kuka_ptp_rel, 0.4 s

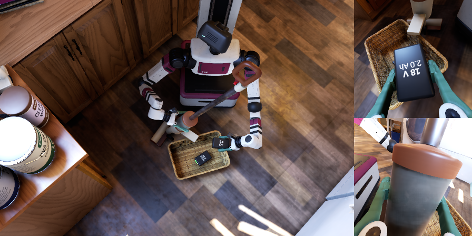R joints 12 46 126 108 -68 -39, 403 -139 323, 14 95 -29, 99 -16 -4, 97. L joints 40 16 59 -117 97 -86, 503 72 202, -7 -72 -69, -100 10 -1, 66. Torso joints 51. Camera 1020 -202 2190, -32 0 -95, -2 100 1

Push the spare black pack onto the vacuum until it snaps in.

R: GRIP(88.5)
L: PTP_REL {A1 11.56, A2 -10.20, A3 -10.91, A4 -8.73, A5 5.37, A6 -7.34}
L: GRIP(56.7)
